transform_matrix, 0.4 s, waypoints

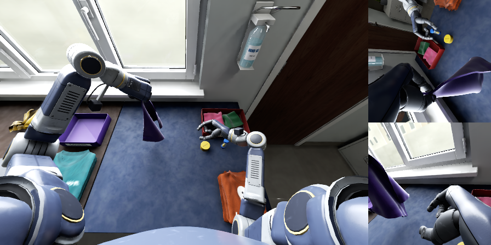R 432 -79 211, -8 84 -54, 98 15 10, 19, tips 15 23 124, 15 71 126, 6 43 74, -10 40 66, -21 39 60. L 500 172 367, 49 18 -85, 7 97 25, 0, tips 15 -43 124, 16 -53 126, 6 -45 63, -10 -43 56, -22 -42 51. Base. Head 0 54. Camera 106 1 755, 58 0 -81, 0 -100 0
right matrix: -0.163 0.983 -0.078 0.432 0.520 0.153 0.841 -0.079 0.839 0.097 -0.536 0.211; gripper: 0.019; thumb: 0.015 0.023 0.124; index: 0.015 0.071 0.126; middle: 0.006 0.043 0.074; ring: -0.010 0.040 0.066; little: -0.021 0.039 0.060
left matrix: -0.868 0.075 0.491 0.500 0.185 0.966 0.180 0.172 -0.461 0.246 -0.852 0.367; gripper: 0.000; thumb: 0.015 -0.043 0.124; index: 0.016 -0.053 0.126; middle: 0.006 -0.045 0.063; ring: -0.010 -0.043 0.056; little: -0.022 -0.042 0.051
base: 0.000 0.000 0.000
head: 0.000 0.948

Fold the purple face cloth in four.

right matrix: -0.163 0.984 -0.078 0.432 0.520 0.153 0.841 -0.079 0.839 0.097 -0.536 0.211; gripper: 0.020; thumb: 0.015 0.022 0.124; middle: 0.006 0.044 0.073; little: -0.021 0.040 0.059
left matrix: -0.868 0.075 0.491 0.500 0.186 0.966 0.180 0.172 -0.461 0.247 -0.852 0.367; thumb: 0.022 -0.085 0.097; index: 0.027 -0.008 0.095; little: -0.021 -0.042 0.051
